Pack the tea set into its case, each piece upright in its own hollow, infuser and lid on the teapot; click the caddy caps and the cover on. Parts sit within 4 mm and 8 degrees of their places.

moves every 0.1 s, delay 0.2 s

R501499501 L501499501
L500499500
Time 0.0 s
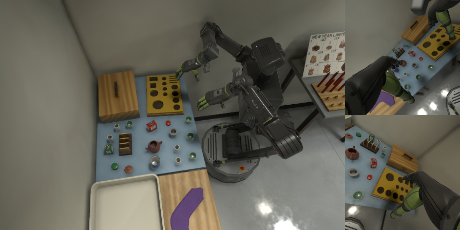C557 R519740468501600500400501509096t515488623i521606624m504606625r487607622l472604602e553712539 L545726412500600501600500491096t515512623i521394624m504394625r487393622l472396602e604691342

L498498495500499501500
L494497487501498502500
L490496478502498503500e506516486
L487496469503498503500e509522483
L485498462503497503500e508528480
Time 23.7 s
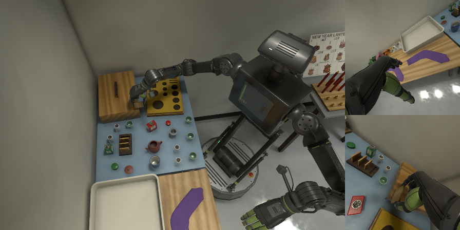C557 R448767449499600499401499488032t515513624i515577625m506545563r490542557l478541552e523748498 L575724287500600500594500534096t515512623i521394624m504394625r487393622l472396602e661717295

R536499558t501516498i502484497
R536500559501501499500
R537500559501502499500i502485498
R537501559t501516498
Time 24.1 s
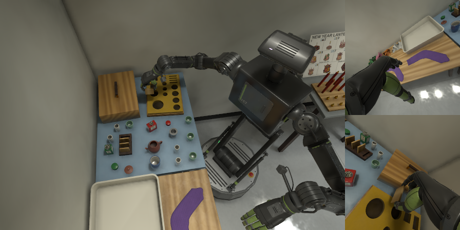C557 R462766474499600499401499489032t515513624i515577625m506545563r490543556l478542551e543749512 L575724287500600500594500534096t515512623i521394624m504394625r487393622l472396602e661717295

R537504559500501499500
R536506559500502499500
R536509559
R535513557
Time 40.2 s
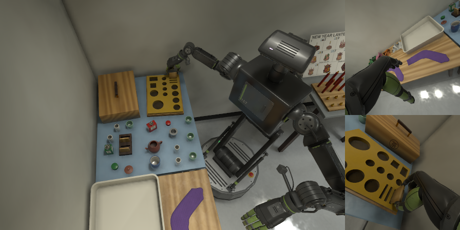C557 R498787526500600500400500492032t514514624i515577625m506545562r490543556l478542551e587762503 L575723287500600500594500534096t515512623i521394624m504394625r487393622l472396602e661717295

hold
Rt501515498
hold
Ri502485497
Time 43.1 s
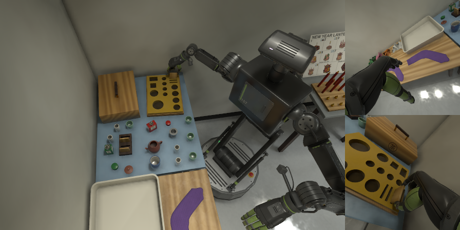C557 R499788526492600497401492492032t515514624i515577625m506545562r490543556l478542551e590764500 L576724287500600500594500534096t515512623i521394624m504394625r487393622l472396602e661717295

R500498500t501516498i502483497
R500497501
R500496502t501515498i502484497
hold
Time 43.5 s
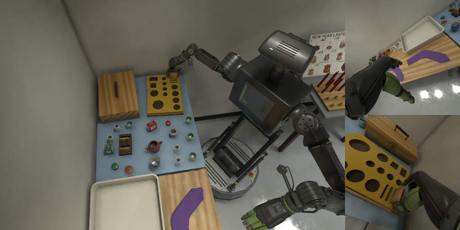C557 R499788526492600497401492492033t515514624i515577625m506545562r490543556l478542551e590764500 L576724287500600500594500534096t515512623i521394624m504394625r487393622l472396602e661717295

Rt501516498
Rt501517497i501483497
Rt502518497
hold
Rt501517498i502483497
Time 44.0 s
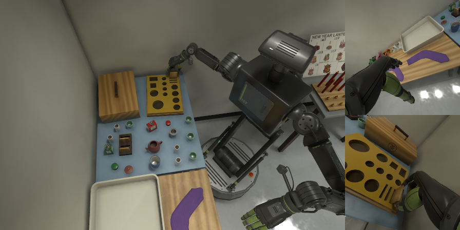C557 R499787527492600497401492492033t515513624i515577625m506545562r490543556l478542551e590763500 L576723287500600500594500534096t515512623i521394624m504394625r487393622l472396602e661717295

hold
hold
Rt500516498i502484497
R498499499500499499500
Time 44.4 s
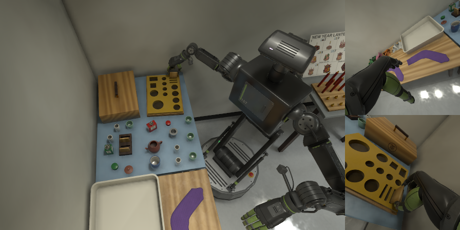C557 R499787527492600497401492492033t515513624i514577625m506545562r490543556l478542551e590763500 L576723287500600500594500534096t515512623i521394624m504394625r487393622l472396602e661717295

R498499499500498499500
R499501499
R500502500
R500502500
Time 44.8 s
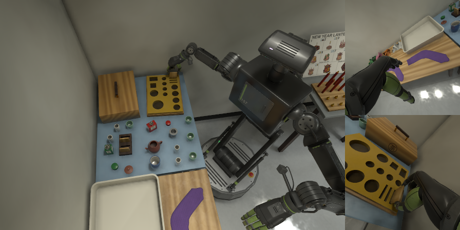C557 R498787526493600497401492491033t515513624i515577625m506545562r490543556l478542551e589763501 L576724287500600500594500534096t515512623i521394624m504394625r487393622l472396602e661717295

R500502500
R501502500
R501501500
R501501500
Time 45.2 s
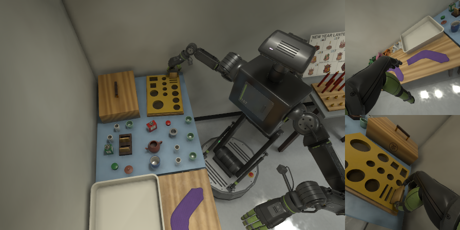C557 R498788526493600497401492491033t515513624i515577625m506545562r490543556l478542551e589763501 L576724287500600500594500534096t515512623i521394624m504394625r487393622l472396602e661717295

R500501500
R500502500
R499502500500500498500
R498503500500500496500
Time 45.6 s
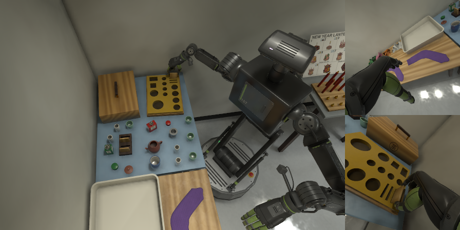C557 R499789526493600497401492491033t515513624i515577625m506545562r490543556l478542551e590763500 L576724287500600500594500534096t515512623i521394624m504394625r487393622l472396602e661717295

R497504500500500496500
R497505500500500496500
R497505499500500496500
R498505499
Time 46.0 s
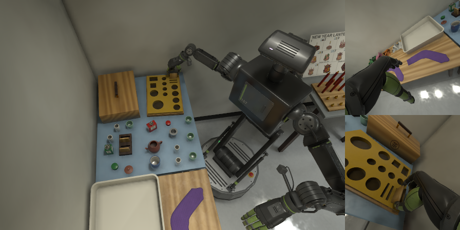C557 R498791526497600497400497491033t515513624i515577625m506545562r490543556l478542551e588763502 L575723287500600500594500534096t515512623i521394624m504394625r487393622l472396602e661717295

R499505500
R500504500
R500503500
R500503500
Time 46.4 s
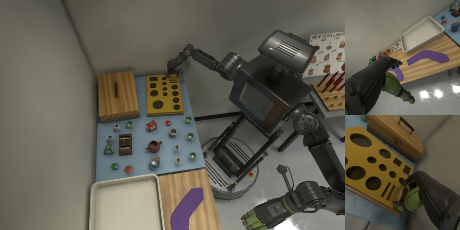C557 R498793526500600497400500491033t515513624i515577625m506545562r490543556l478542551e587763503 L575724287500600500594500534096t515512623i521394624m504394625r487393622l472396602e661717295

R500503500
R500499500
R500499500
Rt500518497i502483497
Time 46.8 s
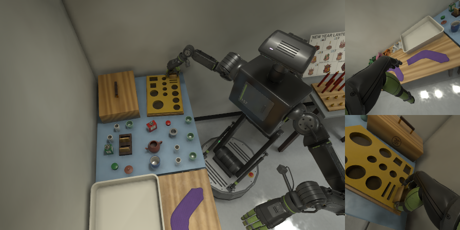C557 R498794526500600497400500491033t515513624i515576625m506545562r490543556l478542551e587763502 L576724287500600500594500534096t515512623i521394624m504394625r487393622l472396602e661717295

hold
hold
hold
Rt501515498i502485497
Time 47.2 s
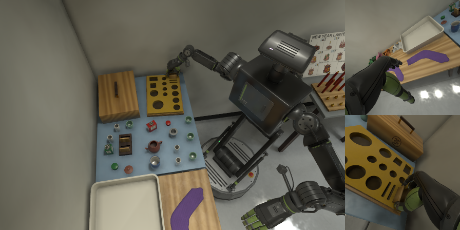C557 R498794526500600497400500491033t514513624i515577625m506545562r490543556l478542551e587763502 L575724287500600500594500534096t515512623i521394624m504394625r487393622l472396602e661717295

R500501500t500507499i501493499
Rt500499500i500501500
R500500500t500498500i500503500
R500499500t500496500i500504500
R500497500t500490500i500512500m500499504r500498502l500499502
R499492500t501492500m500499506r500498506l500499503
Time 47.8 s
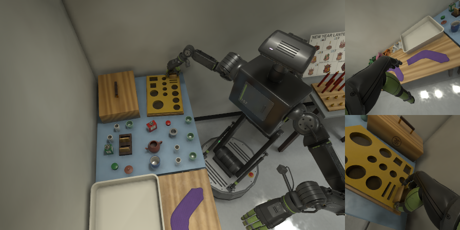C557 R498794526500600497400500491036t514511624i515579625m506545562r490543556l478542551e587763502 L576724287500600500594500534096t515512623i521394624m504394625r487393622l472396602e661717295

R499486498t501496500i500507500m500500506r500500505
R495476491m500500506r500500503l501497504
R490470482m500500505r500500502l501498503
R482472467m500499504r500500502l501499503
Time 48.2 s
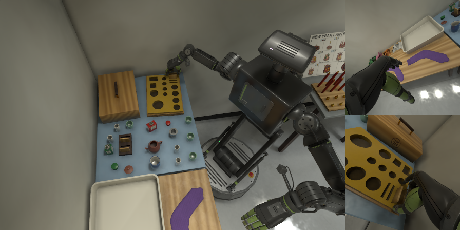C557 R498791526500600497400500491049t515503624i515590625m506544568r490541561l478541554e587762503 L575723287500600500594500534096t515512623i521394624m504394625r487393622l472396602e661717295

R475480453m500499503r500500502
R471487446r500500502l500500502
R470492443r500500502
R471496443501499500500e467510489
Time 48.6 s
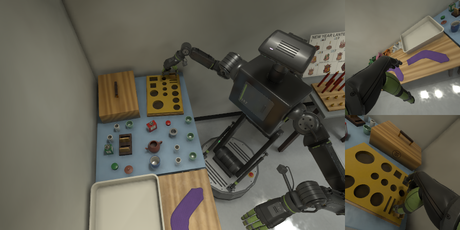C557 R491780513500600497400500491048t515504624i515590625m506544573r490541563l479539558e581762505 L576723287500600500594500534096t515512623i521394624m504394625r487393622l472396602e661717295

R471498443r500499501l500501501
R470499444r500499501
R470499444
R471499444
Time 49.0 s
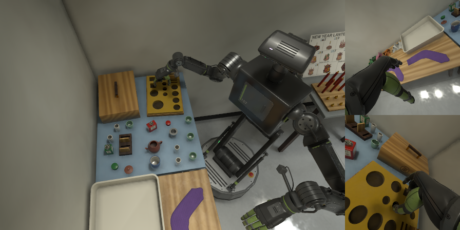C557 R478778488501600499401501490048t515504624i515590625m506543574r490541565l478539559e567766501 L575724287500600500594500534096t515512623i521394624m504394625r487393622l472396602e661717295

R471499444
R471499444500499501500
R471499444
R472499444
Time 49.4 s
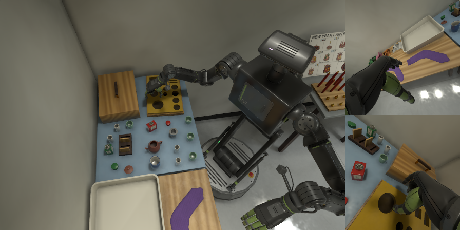C557 R466778463501600499401501490048t515504624i515590625m506543574r490540566l478539560e550767493 L575724286500600500594500534096t515512623i521394624m504394625r487393622l472396602e661717295

R472499444
R472499444
R472499443500499501500
R472499443
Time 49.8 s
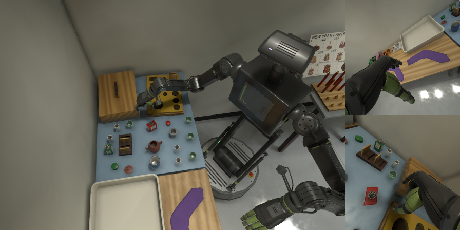C557 R453778439501600500401501489048t515504624i515590625m506543574r490540566l478539560e533766478 L575724286500600500594500534096t515512623i521394624m504394625r487393622l472396602e661717295

R472499444
R472502444
R472505444500499500500
R475509449
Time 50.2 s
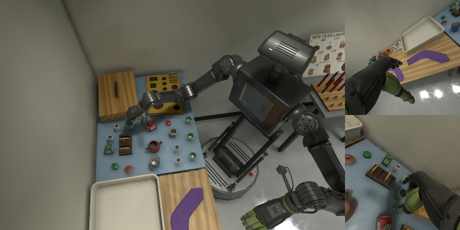C557 R441778414500600500401500489048t515504624i515590625m506543574r490540566l478539560e520761459 L575724286500600500594500534096t515512623i521394624m504394625r487393622l472396602e661717295

R478512456
R484517466
R490520477
R496518489
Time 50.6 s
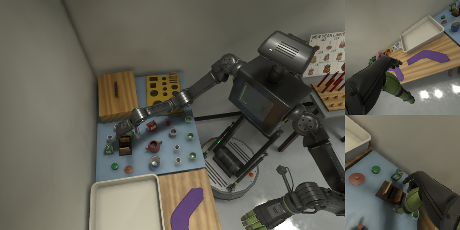C557 R430782392501600501401501488048t515504624i515590625m506543574r490540566l478539560e513752440 L575724286500600500594500534096t515512623i521394624m504394625r487393622l472396602e661717295

R499513496
R500507500
hold
hold
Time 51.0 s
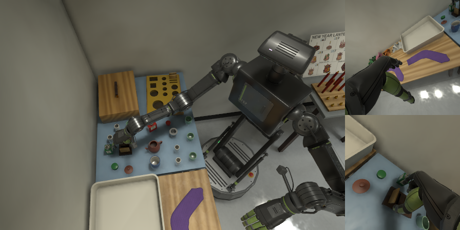C557 R427789385500600501401501488048t515504624i515590625m506543574r490540566l478539560e512748434 L575724286500600500594500534096t515512623i521394624m504394625r487393622l472396602e661717295

hold
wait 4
R501499502
R501499503
hold
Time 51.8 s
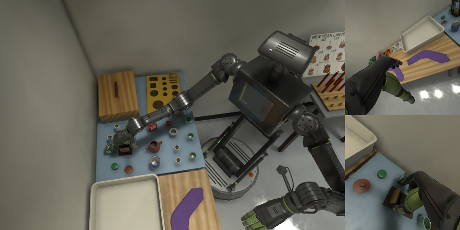C557 R427790385500600500401500488048t515504624i515590625m506543574r490540566l478539560e512748434 L575724286500600500594500534096t515512623i521394624m504394625r487393622l472396602e661717295

hold
hold
R500503502500499500500
R500507502
R500512502500499501500
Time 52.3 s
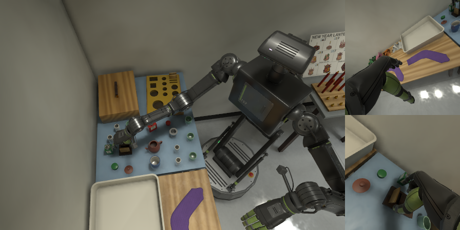C557 R427790385500600500401500488048t515504624i515590625m506543574r490540566l478539560e512749434 L575724286500600500594500534096t515512623i521394624m504394625r487393622l472396602e661717295

R500513502
R500510502
R500505502
R500502501
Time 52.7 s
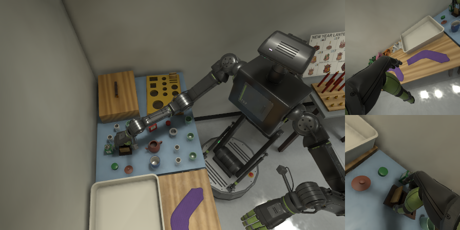C557 R426795386500600501401500487048t515504624i515590625m506543574r490540566l478539560e513750435 L575724286500600500594500534096t515512623i521394624m504394625r487393622l472396602e661717295

hold
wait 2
Rt500507500i500493500
Rt500513500i500487500
Rt500502500i500498500
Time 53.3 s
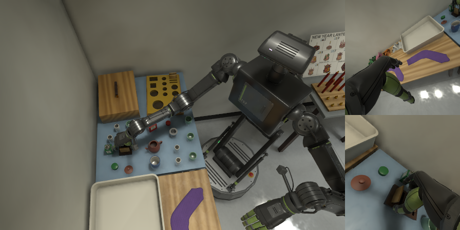C557 R426796386499600501401500487048t515504624i515590625m506543574r490540566l478539560e513750434 L575724286500600500594500534096t515512623i521394624m504394625r487393622l472396602e661717295

Rt501510500i501490500m500500499r500500499l501500499
Rt501522497i502479497m500500497r500500497l501500497
Rt503535492i504466492
R501498502t503535491i504467491m500500497r500500497l501500497
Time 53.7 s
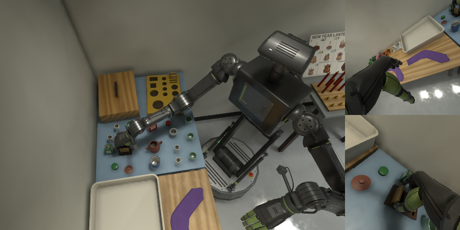C557 R426796386499600500401500487036t515512624i515582625m506543574r490540566l478539559e513750434 L575724286500600500594500534096t515512623i521394624m504394625r487393622l472396602e661717295

R501492502499500500500t503536490i504465490m500500497r500500497l501500498
R501483502t503532492i503468491m500500497l501500498
R504469507t502527494i502473494m500500497r500500497l500500498
R508460515t502520496i502480496m500500497l500500498
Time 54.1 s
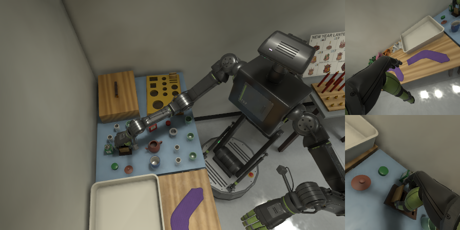C557 R427795386499600500401499487030t515516624i516578626m506543570r490540562l479539556e513750435 L575724286500600500594500534096t515512623i521394624m504394625r487393622l472396602e661717295

R517465533t501515498i501485498m500500497r500501497l500500498
R527477549500501499500t501511499i501489499m500500497l500501498
R532489559t501508499i501492499m500500497r500501498
R533496562t501508499i501493499m500501498r500501499l500501499
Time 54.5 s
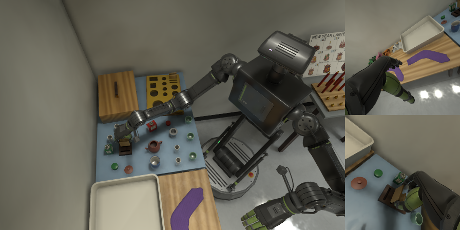C557 R430781392499600500401499487031t515515624i515578625m506543566r490540559l479540553e514753441 L575724286500600500594500534096t515512623i521394624m504394625r487393622l472396602e661717295

R533500562t501511499i501490499r500502499l500501499
R533500562500501499500t501516498i502484498m500501500l500501500
R533500562t501524495i502476495
R533500562t501526494i502474494
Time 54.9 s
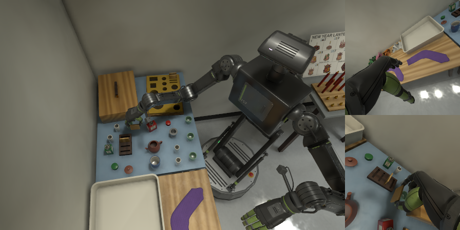C557 R444778418499600499401499488032t515515624i515579625m506544563r490541557l478541552e523763462 L575724286500600500594500534096t515512623i521394624m504394625r487393622l472396602e661717295

R534500562501501499500r499501499l500500499
R534500562t502523496i503477496m500500499
R534501561500501499500t501520497i503480497
R533500561500501499500t501517497i503483497
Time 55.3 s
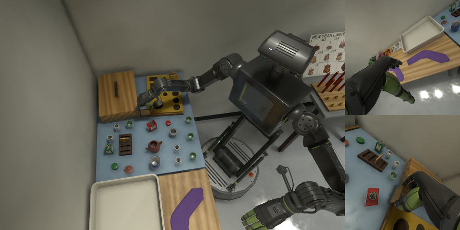C557 R457778444499600499401499489031t515516624i514578625m506545564r490543557l478542552e538767482 L575724286500600500594500534096t515512623i521394624m504394625r487393622l472396602e661717295

R533500562t500514498i501486498
R534500562t501513498i501487498
R534500561500501499500i501486498
R533500561t501515498i502484498
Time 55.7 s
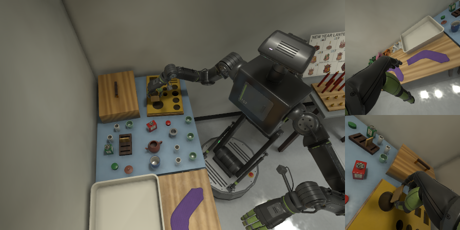C557 R471778470499600499400499490031t515515624i515579625m506545563r490543556l478541551e557767497 L575724286500600500594500534096t515512623i521394624m504394625r487393622l472396602e661717295

R533500560501501499500t501518497i502482497
R533500559t501520497i502480497
R531501557500501500500i501480496
R528504552500501500500
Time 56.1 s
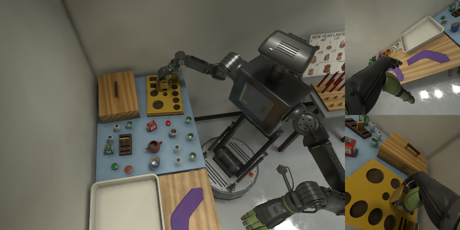C557 R485778496500600499400500491031t515515624i516579625m506545563r490543556l478541551e575763504 L575724287500600500594500534096t515512623i521394624m504394625r487393622l472396602e661717295

R521513539t501519497i501481497e519497498
R513520525t501518497i502483497
R505519511t501517497i502484497
R502514503t501516498i502485498
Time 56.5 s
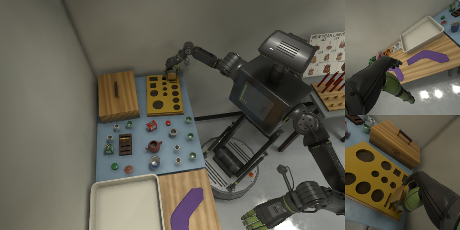C557 R497781518500600499400500492031t515515624i514578625m506545563r490543556l478541551e587760506 L576723287500600500594500534096t515512623i521394624m504394625r487393622l472396602e661717295

R500507500
Rt501518497i502483497
Ri502482497
hold
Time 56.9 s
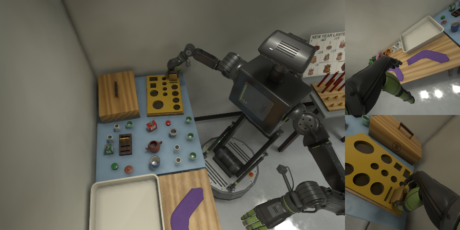C557 R498787521500600499400500492032t515515624i515578625m506545563r490543556l478541551e589761504 L575724287500600500594500534096t515512623i521394624m504394625r487393622l472396602e661717295

Rt501519497
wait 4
R499500499
hold
R499499499
hold
hold
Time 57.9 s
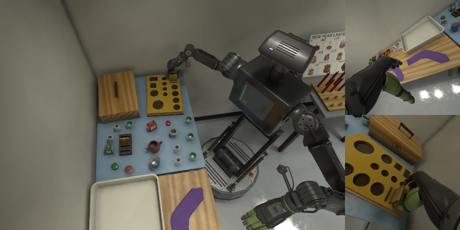C557 R498787521500600499400500492031t515515624i515578625m506545563r490543556l478541551e589761504 L575724287500600500594500534096t515512623i521394624m504394625r487393622l472396602e661717295

R501500500500500501500
R503500501500500505500
R505500502500500508500
R504500501500500506500
R502501501
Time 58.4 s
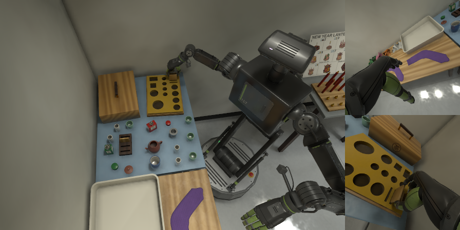C557 R498787521497600499400497492031t515515624i515578625m506545563r490543556l478541551e591762502 L575724287500600500594500534096t515512623i521394624m504394625r487393622l472396602e661717295

R500502500
R499503500
R500503500
hold
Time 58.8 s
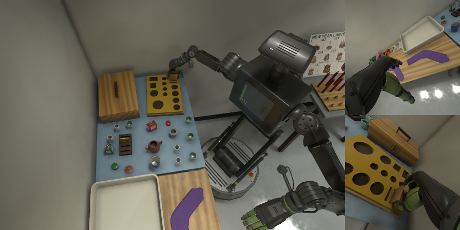C557 R499788521492600499401492492031t515515624i515578625m506545563r490543556l478541551e593763500 L576724287500600500594500534096t515512623i521394624m504394625r487393622l472396602e661717295

R501501500
R501501500
R500502500
R499502500500499499500
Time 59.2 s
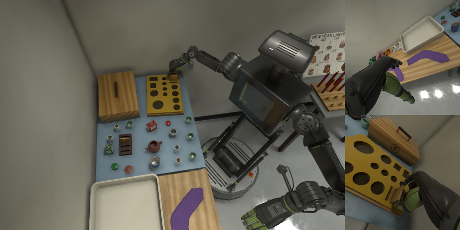C557 R499789521492600499401492492031t515515624i515578625m506545563r490543556l478541551e593763499 L576724287500600500594500534096t515512623i521394624m504394625r487393622l472396602e661717295

R498503500500500497500
R497504500500500496500
R497504500500500496500
R497504500500500496500
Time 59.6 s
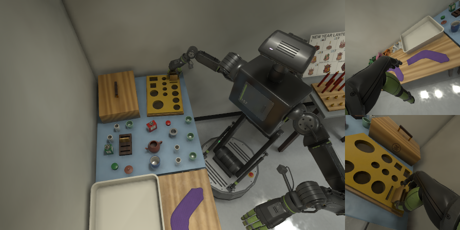C557 R499790521494600499401494492031t515515624i515578625m506545563r490543556l478541551e593763500 L576724287500600500594500534096t515512623i521394624m504394625r487393622l472396602e661717295

R498505499500500497500
R499505500
R500505500
R500504500
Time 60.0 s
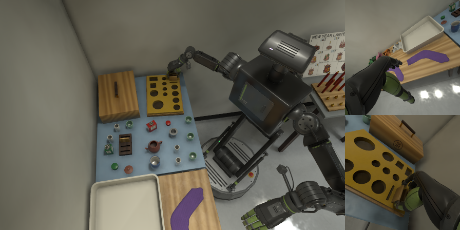C557 R498792521499600499400499492031t515515624i515578625m506545563r490543556l478541551e590762502 L575724287500600500594500534096t515512623i521394624m504394625r487393622l472396602e661717295

R500503500
R500503500
hold
R500499500
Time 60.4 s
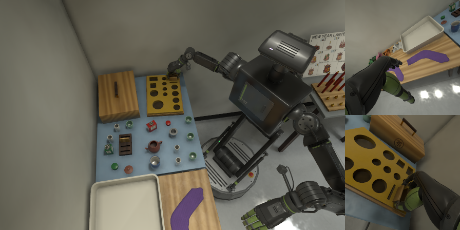C557 R499794521499600499400499492031t515515624i515578625m506545563r490543556l478541551e591763501 L576724287500600500594500534096t515512623i521394624m504394625r487393622l472396602e661717295

hold
R499500500
hold
hold
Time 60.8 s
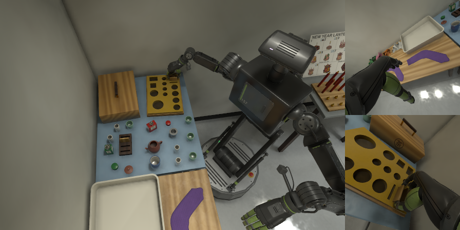C557 R499794521499600499400499492031t515515624i515578625m506545563r490543556l478541551e591763501 L576724287500600500594500534096t515512623i521394624m504394625r487393622l472396602e661717295

hold
R499501500t500515498i501486498
Rt500506500i500495500
Rt500499500i500501500
R499500500t500497500i500503500
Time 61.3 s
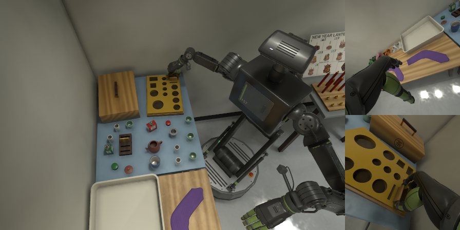C557 R499794521499600499400499492032t515515624i515578625m506545563r490543556l478541551e591763501 L576724287500600500594500534096t515512623i521394624m504394625r487393622l472396602e661717295

R500499500t500496500i500505500
R500498500t500489500i500511500m500499505r500500503l500499501
R500493500t500491500i500509500m500499506r500498506l501498505
R499485499t500495500i500505500m500500507r500499504l501499504
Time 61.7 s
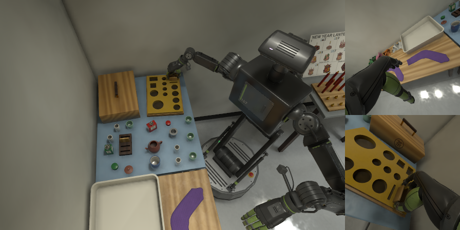C557 R498794521499600499400499492038t515511625i515583625m506545563r490543556l478541551e591763501 L575724287500600500594500534096t515512623i521394624m504394625r487393622l472396602e661717295

R496475494m500500506r500498506l501499503
R491467486m500500505l500500502
R481467471
R472473457m500500502r500500502l500500502
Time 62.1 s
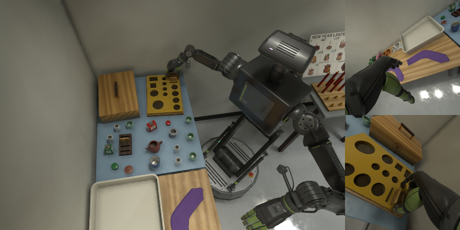C557 R497786519499600499400499492048t515504625i515590625m506544572r490541563l478540555e590761503 L576723287500600500594500534096t515512623i521394624m504394625r487393622l472396602e661717295

R467481450
R466488447500499500500l501500502
R466493446
R466495447
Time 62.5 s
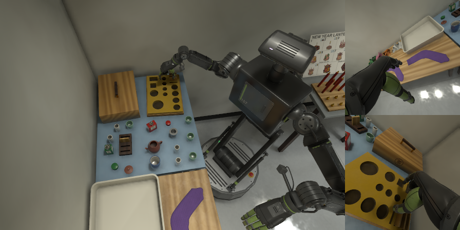C557 R486776501500600500400500492048t515504625i515590625m506543574r490541566l478539558e578762506 L575724287500600500594500534096t515512623i521394624m504394625r487393622l472396602e661717295

R465497447l500500501
R466499447500499500500e453503484
R466499446
R466498446
